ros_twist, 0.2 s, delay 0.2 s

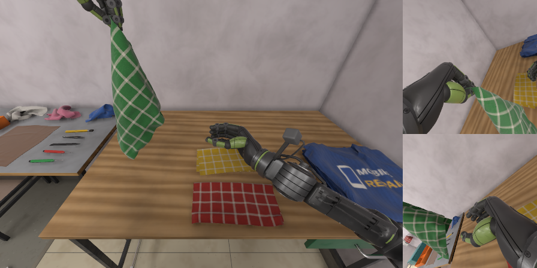R 478 -32 1030, 26 96 -3, 96 -26 1, 35, tips 15 22 124, 21 72 126, 4 72 126, -12 72 121, -28 74 109. L 544 192 1284, 28 -29 -91, -58 70 -40, 0, tips 12 -45 124, 22 -49 125, 5 -52 127, -13 -47 122, -28 -49 109. Base. Head 0 36. Camera 125 0 1295, 80 0 -60, 0 -100 0

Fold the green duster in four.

right_twist: {linear: {x: 0.000, y: 0.000, z: 0.000}, angular: {x: 0.00, y: 0.00, z: 0.00}}
right_gripper: {position: 0.035}
right_thumb: {thumb_x: 0.000, thumb_y: 0.000, thumb_z: 0.000}
right_index: {index_x: 0.000, index_y: 0.000, index_z: 0.000}
right_middle: {middle_x: 0.000, middle_y: 0.000, middle_z: 0.000}
right_ring: {ring_x: 0.000, ring_y: 0.000, ring_z: 0.000}
right_little: {little_x: 0.000, little_y: 0.000, little_z: 0.000}
left_twist: {linear: {x: -0.006, y: 0.000, z: -0.003}, angular: {x: 0.23, y: -0.18, z: -0.41}}
left_gripper: {position: 0.000}
left_thumb: {thumb_x: 0.000, thumb_y: 0.000, thumb_z: 0.000}
left_index: {index_x: 0.000, index_y: 0.000, index_z: 0.000}
left_middle: {middle_x: 0.000, middle_y: 0.000, middle_z: 0.000}
left_ring: {ring_x: 0.000, ring_y: 0.000, ring_z: 0.000}
left_little: {little_x: 0.000, little_y: 0.000, little_z: 0.000}
cmd_vel: {linear: {x: 0.000, y: 0.000}, angular: {z: 0.00}}
head: {pan: 0.00, tilt: 0.00}
